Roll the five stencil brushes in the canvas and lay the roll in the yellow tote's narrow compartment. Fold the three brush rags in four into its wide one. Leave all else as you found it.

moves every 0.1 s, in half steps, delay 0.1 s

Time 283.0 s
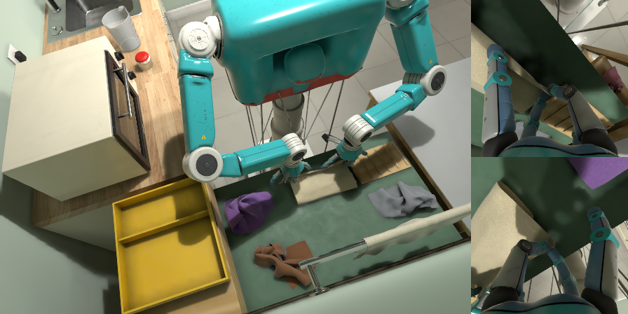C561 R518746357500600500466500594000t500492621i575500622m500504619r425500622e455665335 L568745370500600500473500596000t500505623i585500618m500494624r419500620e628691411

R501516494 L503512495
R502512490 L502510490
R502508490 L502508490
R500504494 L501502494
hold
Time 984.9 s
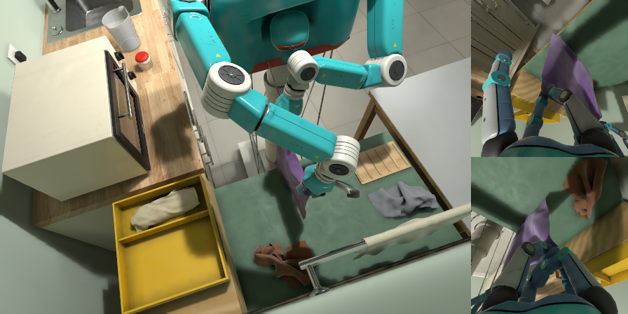C561 R524692322474596501406475475000t500499617i483500578m500510623r511500601e479616354 L510692377470591470590538524000t500503625i575500622m500491629r424500622e591672408

hold
hold
hold
Rt500506496
hold
hold
hold
Rt500505496
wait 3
Rt500505497
hold
hold
R504500504500500496500t500504498 L504500502
R508504504501498488500 L508506504
R510508504501498484500 L512508507
R512510505503500484500t500505496 L514510505
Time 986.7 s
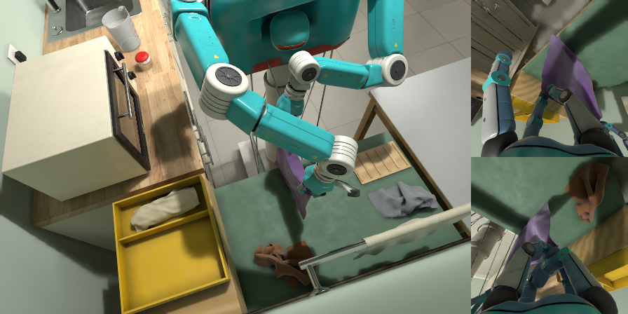C561 R526694323481598501405482475000t500499618i483500578m500510623r511500601e476616353 L511693377470591470589538524000t500503625i575500622m500491629r424500622e592673409

R516510507503500484500 L518512505500500498500
R518512507503500486500 L520514507
R520516507503500488500 L522516509502500498500
R524520509503500488500t500506496 L526520509502500496500
R528522509503500488500 L528524509500500496500
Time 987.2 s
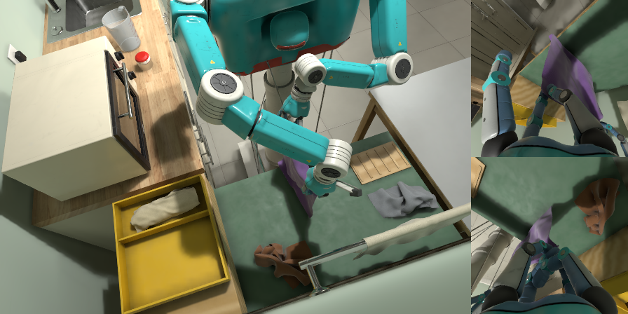C561 R532699324493600504403495474000t500499617i483500578m500510623r511500601e475620353 L517698379472591471590536524000t500503625i575500622m500491629r424500622e598675412

R530524509503500488500 L530526509500500496500
R530528509503500488500 L530526511502500496500
R528528509502500490500t500505496 L530526509502500494500
R528528509500500492500 L530528509500500494500
R528528509500500492500 L528530509500500494500
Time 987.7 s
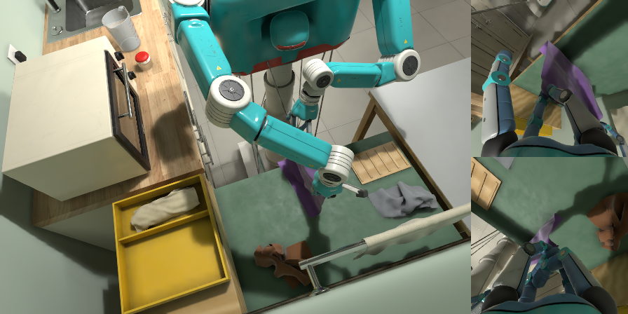C561 R540707326503600506403505474000t500499617i483500578m500510623r511500601e479628355 L526706381476593472592531524000t500503625i575500622m500491629r424500622e605677416

R526530509502500490500 L526530509502500494500
R524530509502500490500t500505497 L524530509502500494500
R522528507500500492500 L522528507500500494500
R520526507500500494500 L522528507500500494500
R518526507t500504498 L520526507502500494500
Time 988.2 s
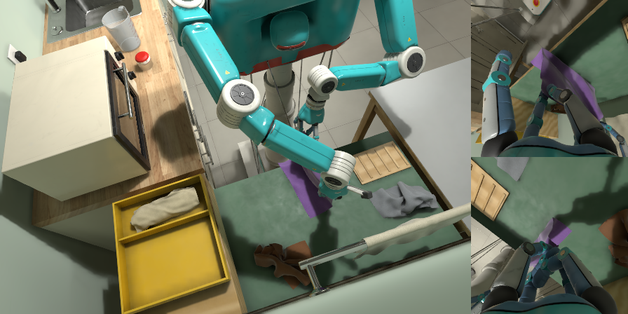C561 R547716328511599508404512474000t500499617i483500578m500510623r511500601e484636360 L533715383481594473593526525000t500503625i575500622m500491629r424500622e610678420

R516524507500500496500 L516524507502500496500
R516522505500500494500 L514522505500500496500
R514522505t500505496 L514522505500500496500
R512520505500500496500 L512520505500500496500
R510518504502500496500 L510518504500500496500
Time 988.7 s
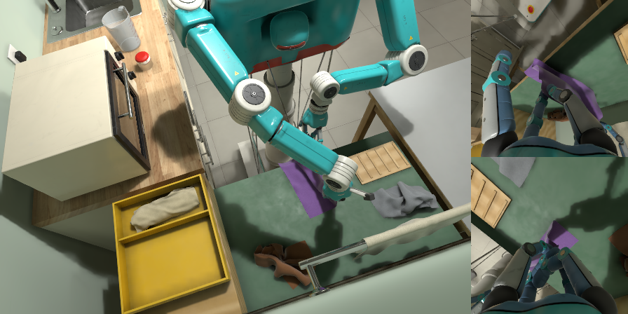C561 R551723329514599509405516475000t500499617i483500578m500510623r511500601e490642366 L537722384485595474594522525000t500503625i575500622m500491629r424500622e612679423

R506512502 L506512504
Rt500506496
hold
hold
Rt500505496
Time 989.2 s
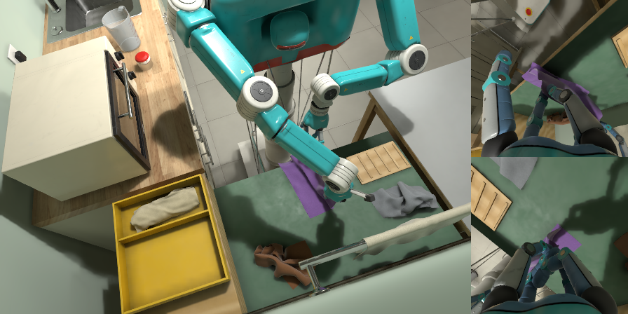C561 R552725330515598510405517475000t500499617i483500578m500510623r511500601e494644369 L537724384486596474595521525000t500503625i575500622m500491629r424500622e613679423

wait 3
Rt500505497
hold
R500496502
L500496502
Rt500504498e487498485 Le498510500
R500496502e479498475 L500496500e498518498
Re479502475 Le498520494
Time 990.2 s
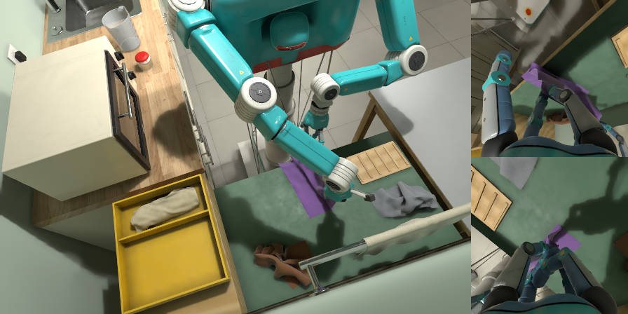C561 R552725330515598509405517475000t500499617i483500578m500510623r511500601e492644366 L538724384486596474595521525000t500503625i575500622m500491629r424500622e613681423

Rt500505496e479506477 Le499520488
R500494502e479508477 L498496502e499524488
Re479510479 Le497528488
Re481510479 Le497530486
Rt500506496e483512481 Le497532484
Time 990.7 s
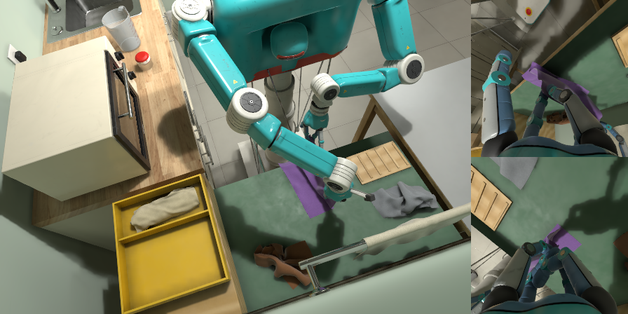C561 R552725330515598509405517475000t500499617i483500578m500510623r511500601e486646360 L537724384486596474595521525000t500503625i575500622m500491629r424500622e612688420

Re485512483 Le495532484
Re487512485 Le495530484
Rt500505496e489514487 Le495528484
Re490514490 Le493526486
Re492512492 Le493524488
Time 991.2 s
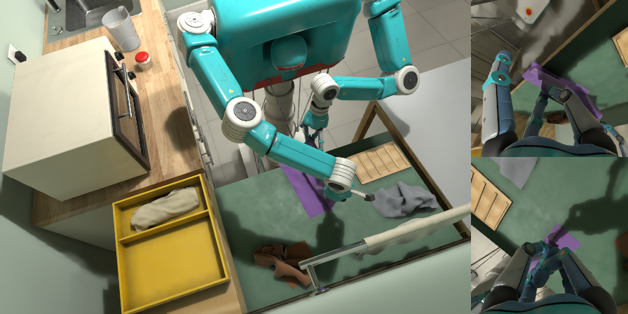C561 R552724330515598509405517475000t500499617i483500578m500510623r511500601e483649356 L538724384486596474595521525000t500503625i575500622m500491629r424500622e611697416

R500498502e492510492 Le495520488
Rt500505497e494508494 L498498502e494516490
Le496512494
R498498502 L500500502502500500500
L500500502
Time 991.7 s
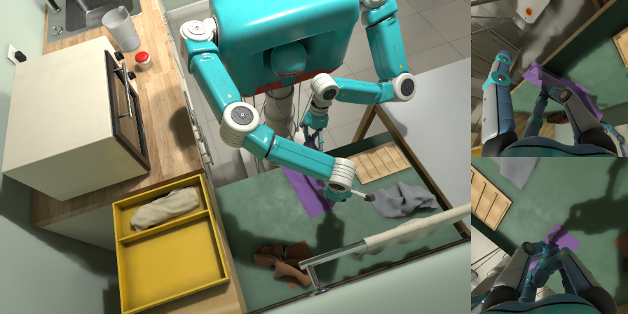C561 R552724330515598509405517475000t500499617i483500578m500510623r511500601e481651355 L537724384486596475595521525000t500503625i575500622m500491629r424500622e610700413

Rt500504498
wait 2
Rt500505496
hold
R504494502500498500500 L502494502
R512486505500496500500 L504486502498496502500e510492494
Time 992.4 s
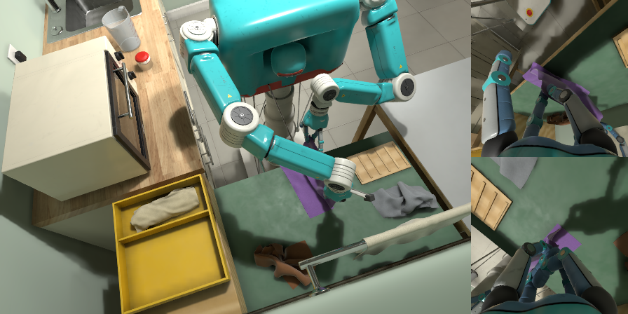C561 R552724330515598510405517474000t500499617i483500578m500510623r511500601e482651355 L538724384486596475595521525000t500503625i575500622m500491629r424500622e610700413

R518480509500496500500t500506496 L508480504498494504500e516486491
R522478509500496500500 L510478504498494506500e520486495
R524480509500494500500 L514480505498494506500e524488499
R530486511500492500500t500505496 L516484507498494508500e528490503
R534492511500492500500 L522490507498494508500e536488508
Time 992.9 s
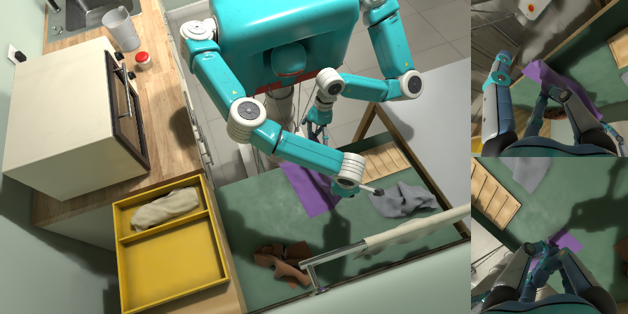C561 R559720332515598511406517469000t500499617i483500578m500510623r511500601e488650358 L541719385482594472592526530000t500503625i575500622m500491629r424500622e616697412

R540498512500494500500 L528498509498494506500e541486514
R538502512498496498500 L526504509498494504500e535492520
R528506509498496500500t500505497 L520508507
R514510505500496500500 L510512504500498500500
R506518504 L504518502500498496500
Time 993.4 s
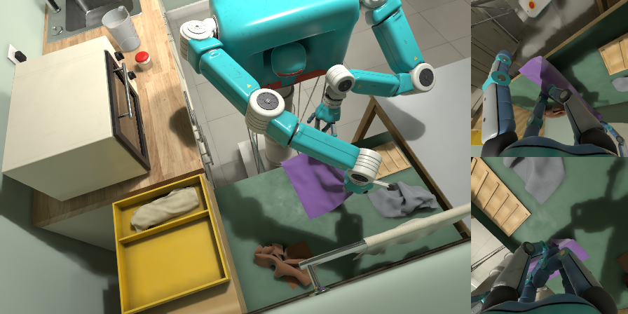C561 R567722334514598512408517465000t500499617i483500578m500510623r511500601e500653366 L547721387480593470589530534000t500503625i575500622m500491629r424500622e624695417

R500516502 L500516502502500496500
R498508502t500504498 L500506502502500498500
L500500502
hold
Rt500505496
hold
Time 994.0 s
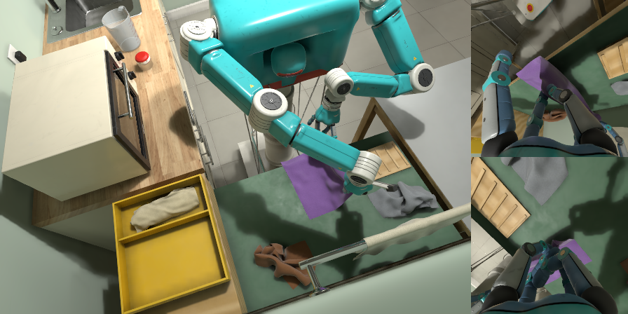C561 R567724334514598512408518465000t500499617i483500578m500510623r511500601e500655367 L547723387482594471590528534000t500503625i575500622m500491629r424500622e623696417

hold
hold
Rt500506496
hold
hold
Rt500505496
hold
hold
hold
Rt500505497
hold
hold
hold
Rt500504498
hold
hold
Rt500505496
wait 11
Rt500505497
hold
hold
Rt500504498
hold
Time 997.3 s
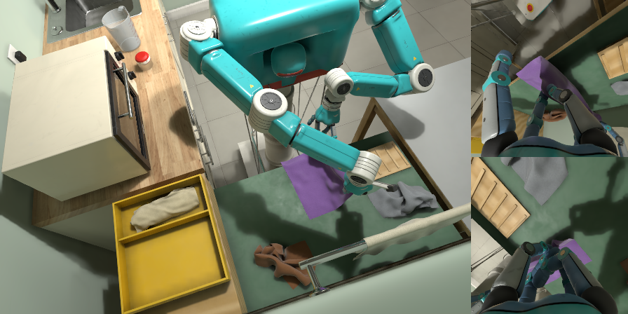C561 R567724334514598512408518465000t500499618i483500578m500510623r511500601e500655367 L547723387482594471590528534000t500503625i575500622m500491629r424500622e623696417

hold
Rt500505496
hold
hold
hold
Rt500505496
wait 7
Rt500505497
hold
hold
Rt500504498
hold
hold
Rt500505496
hold
hold
R494506500 L496508500500500494500
R488516495500502500500t500506496 L492516498502502490500
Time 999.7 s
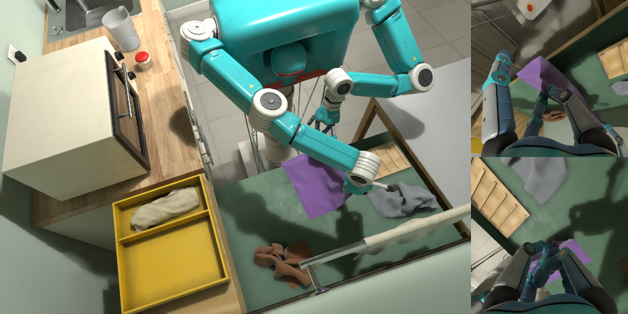C561 R567725334514598511408518465000t500499617i483500578m500510623r511500601e500656367 L547724387483594471590527534000t500503625i575500622m500491629r424500622e622696416

R484516493 L486514495505502488500
R482508495500502500500 L482508495504502490500
R474504495t500505496 L476504495504502490500
R468502491 L472500493502500490500e466486464
R464500490500502500500 L466500491502500490500e464474456
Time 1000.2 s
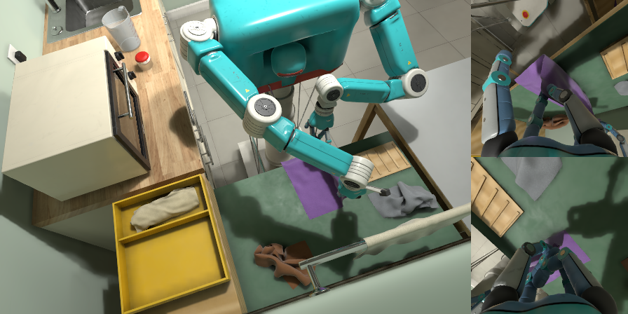C561 R561728332515598511408518466000t500499617i483500578m500510623r511500601e493656362 L542727385492596475593517534000t500503625i575500622m500491629r424500622e614695409

R462500490 L462502488504502490500e460468452
R460504488t500505497 L460504488504502490500e458466454
R460510490 L460508490502500490500e456466460
R462514490 L462514490502500490500e453470466
R464518490 L462518488504500490500e449484476
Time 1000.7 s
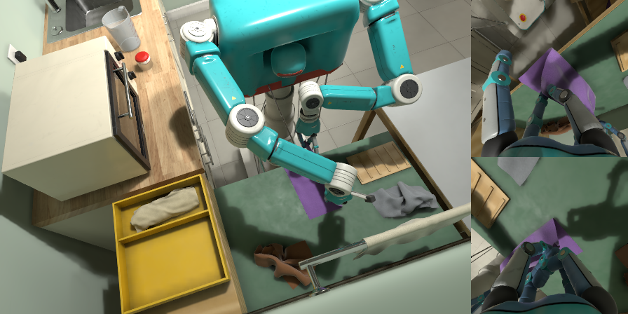C561 R551731329515598511407518467000t500499617i483500578m500510623r511500601e482656356 L532729382501597478594506533000t500503625i575500622m500491629r424500622e602686398

R466520491t500504498 L464520490504500490500e449496486
R466522491500500498500 L466522491505500488500
R470524491500500496500 L470524493505500488500
R472524493t500505496 L472524493503500488500
R476522495502500496500 L476524493502500490500
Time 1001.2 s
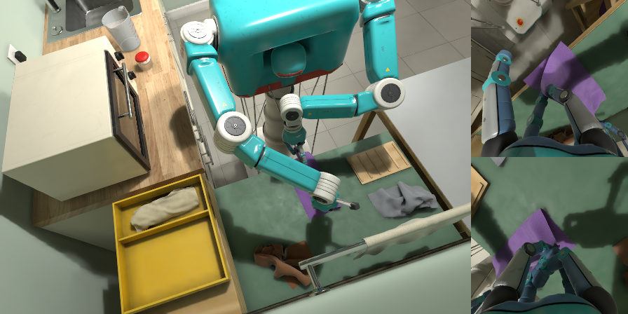C561 R542738326516598511408519467000t500499618i483500578m500510623r511500601e474660354 L523736379512598482594494533000t500503625i575500622m500491628r424500622e587685395

R480522495 L480522495504500490500
R482522497500500496500 L482522497502500492500
R484520497500500496500t500506496 L484520497502500492500
R486518497502500496500 L486518499502500492500
R488516497 L488516499502500494500
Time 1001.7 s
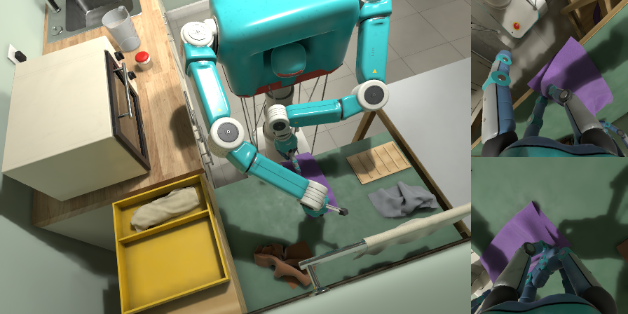C561 R537745324520597513409523467000t500499617i483500578m500510623r511500601e470665354 L518744378522596485593484533000t500503625i575500622m500491628r424500622e578686396

R492510500500500498500t500505496 L492510500
hold
hold
hold
Rt500505497
hold
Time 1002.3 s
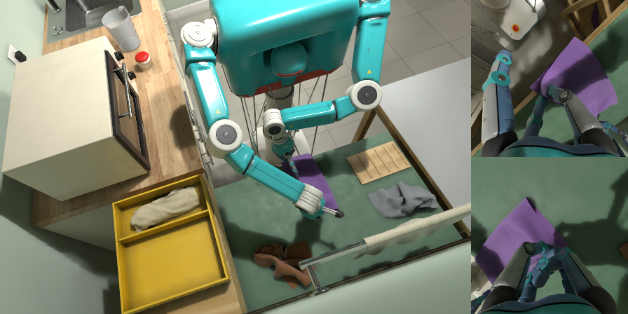C561 R536746324521597513409524467000t500499617i483500578m500510623r511500601e469666354 L517745377523596486593483533000t500503625i575500622m500491628r424500622e576686396

hold
hold
Rt500504498
hold
hold
Rt500505496
hold
hold
hold
Rt500506496
hold
hold
Rt500505496
hold
hold
hold
Rt500505497
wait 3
Rt500504498
hold
hold
Rt500505496
hold
R500498500
R500502498 L496502500
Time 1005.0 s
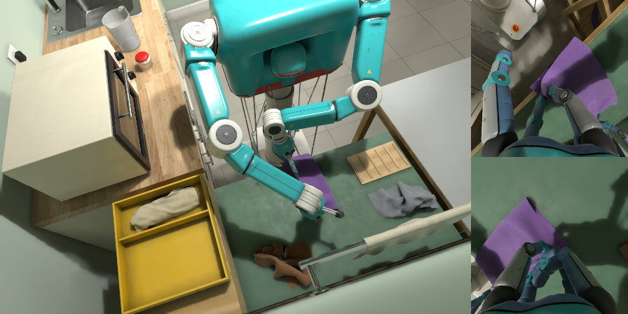C561 R536746324521597513409524467000t500499617i483500578m500510623r511500601e469666354 L517745377523596486593483533000t500503625i575500622m500491628r424500622e576686396

R500506496t500506496 L494508500
R500508496 L492510500
R500506496 L492508500
R500502498t500505496
hold
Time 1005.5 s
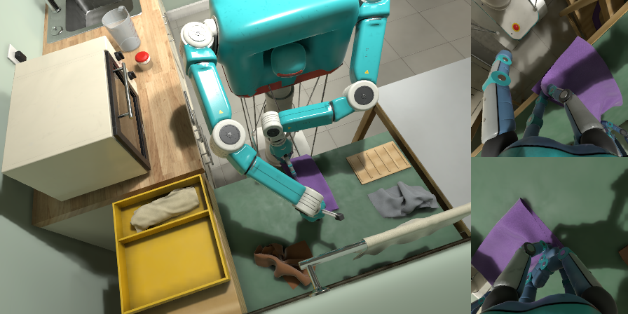C561 R536749323521597513409524467000t500499617i483500578m500510623r511500601e471668355 L515748377523596486593483533000t500503625i575500622m500491628r424500622e574687397

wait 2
L500498502
Rt500490502m500506500
hold
Rt500490502
Rt500492501m500507501
Rt500495500m500508501
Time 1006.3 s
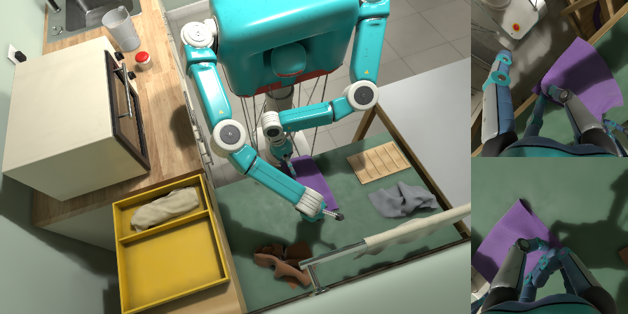C561 R536749323521597513409524467012t500489619i483500578m500515622r511500601e471668355 L515748377523596486593483533000t500503625i575500622m500491628r424500622e574687397

Rm500508501
hold
Rm500503500
Rt500499501
hold
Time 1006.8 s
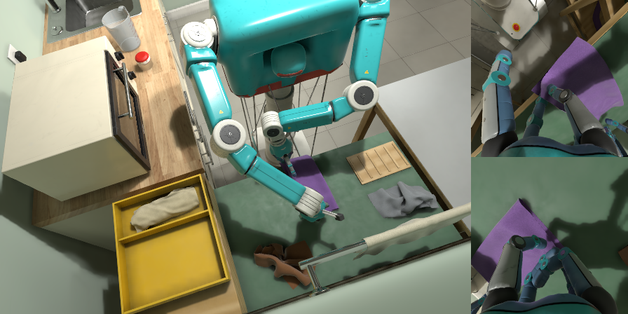C561 R536749323521597513409524467027t500483622i483500578m500523623r511500601e471668355 L515748377523596486593483533000t500503625i575500622m500491628r424500622e574687397

Rt500499502
Rt500498502
Rt500498502
Rt500498501 Lt500480486i502500499m500535477r499500499
Rt500498501 Lt500493493i509500495m500518488r491500495
L498498502t500511499i516500491m500498494r486500492
Rt500499501 Lt500516499i513500492m500488495r484500491
Rt500498501 Lt500518499i511500492m500485495r487500491
Rt500499501 Lr491500493
Lt500504499i505500496m500493500r497500497
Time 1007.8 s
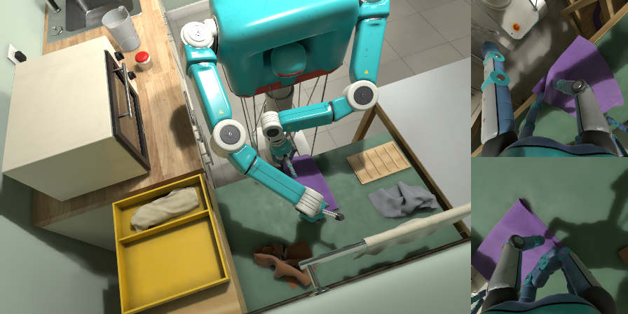C561 R536749323521597513409524467030t500480623i483500578m500523623r511500601e471668355 L515748377523596486593483533029t500521623i589500615m500480622r406500611e574687397

Lm500498501r497500497
Lt500499501r498500498
Li503500497
Li503500497
Li503500497
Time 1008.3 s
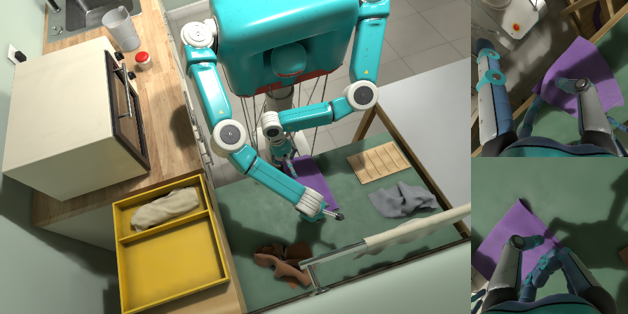C561 R536749323521597513409524467030t500480623i483500578m500523623r511500601e471668355 L515748377523596486593483533029t500521623i592500612m500479623r404500609e574687397

L498496500
Li503500497
L498498502
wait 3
R492496498 L496498500
R486496495 L494496500
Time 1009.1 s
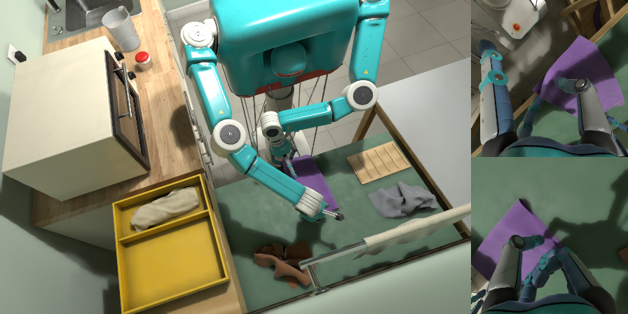C561 R536749323521597513409524467030t500480623i483500578m500523623r511500601e471668355 L515748377523596486593483533029t500521623i592500613m500479623r404500609e573687397

R488496497 L496496500
hold
hold
R500498502
R498498502 L498498502
R492496500 L494498500496500508500
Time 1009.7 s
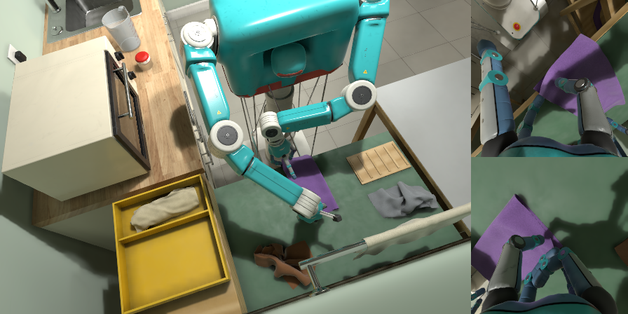C561 R534749322521597513409524467030t500480623i483500578m500523623r511500601e469668355 L514748377523596486593483533029t500521623i591500613m500479623r404500609e572687397

R486496495 L488496499493500516500
R484494495 L486496497493500520500
R482490497 L484494497491500522500
R478482495 L486486499489500526500
R476472495 L488474503489500530500
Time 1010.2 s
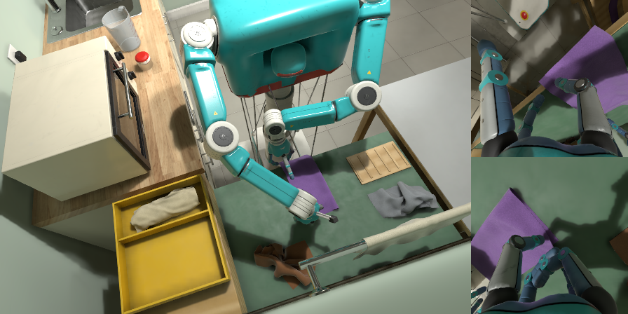C561 R530747321521597513409524467030t500480623i483500578m500523623r511500601e464666353 L510747376507598480594501534029t500521623i591500613m500479623r404500609e579689398

R476456495 L494458506489500534500
R476442497 L498444508489500534500
R476438499e463456486 L511440513489500530500
R476440501e466456489 L525444515489500526500
R478444505 L539448516491500524500
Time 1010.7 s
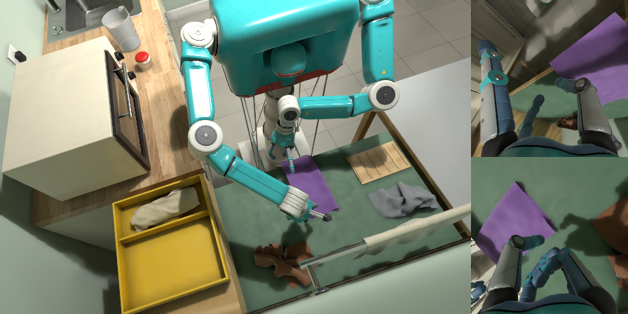C561 R522733319521597513409524467030t500480623i483500578m500523623r511500601e454656349 L511733378476592468588534532029t500521623i591500613m500479623r404500609e596691400

R482450507 L547452518493500522500
R482454507 L551454516493500520500
R484458505 L549460516493500516500
R490474504 L530474511
L508490504500500502500
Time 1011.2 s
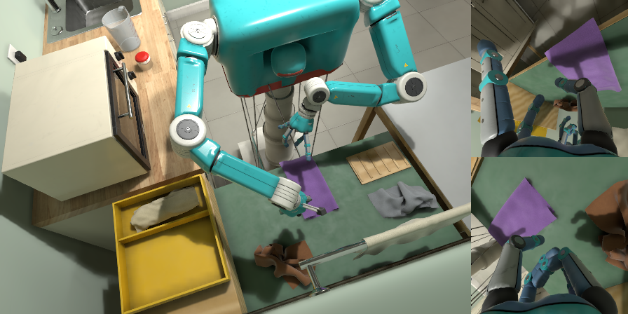C561 R518722321521597513409524467030t500480623i483500578m500523623r511500601e447649349 L523722381462585463582549530029t500521623i591500613m500479623r404500609e614690405

R500498502 L498498500
hold
hold
hold
Rt500497501i501500506m500502501r499500502
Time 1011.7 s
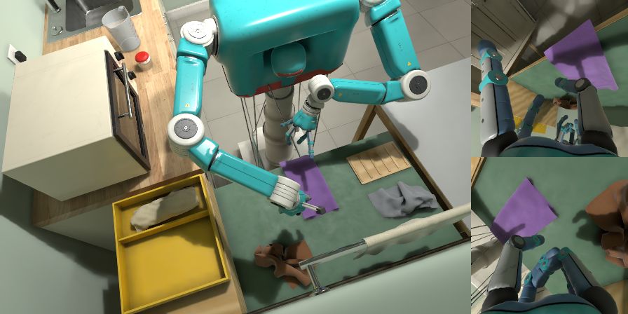C561 R518722321521597513409524467030t500480623i483500578m500523623r511500601e447649349 L523722381462585464582550530029t500521623i591500613m500479623r404500609e614690405

Rt500485504i516500531m500514504r478500519
Rt500467505i565500549m500528504r433500526
Rt500458501i595500537m500539501r406500510
Rt500464498i596500511m500534498r414500491
Rt500477495i564500488m500524496
Rt500488496m500515496r475500485
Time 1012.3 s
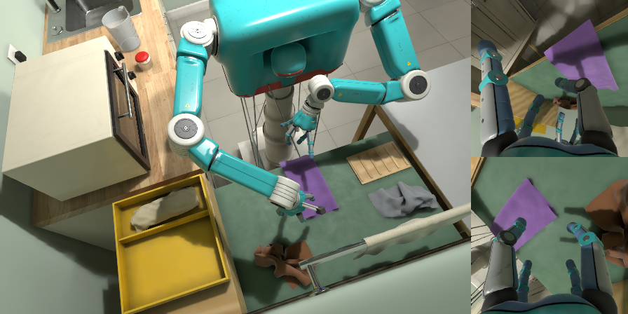C561 R518722321521597513409524467118t500433626i579500620m500564626r415500617e447649349 L523722381462585464582550530029t500521623i591500613m500479623r404500609e614690405

Rt500493497i512500492r488500491
Ri510500492r495500496
Rr497500498
R498496506498496502500t500511501m500492500 L510498504500502502500
R497492514492490504500t500514500m500488500 L525498513500504504500
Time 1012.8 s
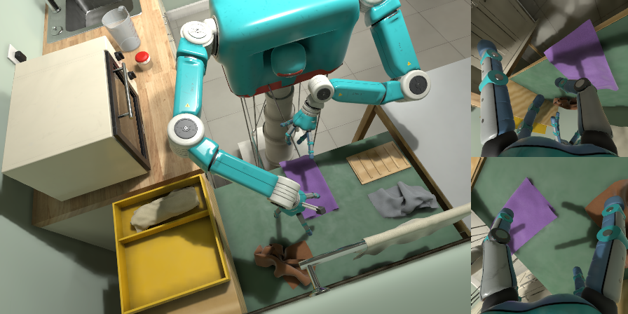C561 R518722321521597513409524467126t500427623i594500610m500572623r404500609e447649348 L523722381461585464582550529029t500521623i591500613m500479623r404500609e615690406

R497490520488484503500m500489500 L537496520502504506500
R497492522488482503500t500508499m500490499 L541498520502504506500
R495494522488484503500t500506500m500489500 L541498520502504506500
R497492522488482505500t500505500m500489500 L541498520502504506500
R497492524488482505500t500505500m500488500 L543498520502504506500
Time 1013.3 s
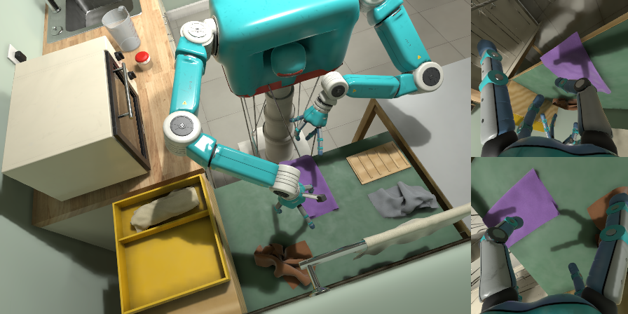C561 R517721326516599505414516451098t500444623i596500609m500555623r404500609e445645348 L533722386455583466580554527029t500521623i591500613m500479623r404500609e629689415

R497494526488480505500t500506500m500489500 L543498520502506506500
R497494528486480505500t500507500m500488500e500476500 L543498520502506508500
R497494528484478505500t500508500m500488500e502474500 L543498520502506508500
R499494530484478507500t500508500m500489500e502484500 L543498520502506508500
R499496534484476507500t500508500m500495500e502488500 L543498520502506508500
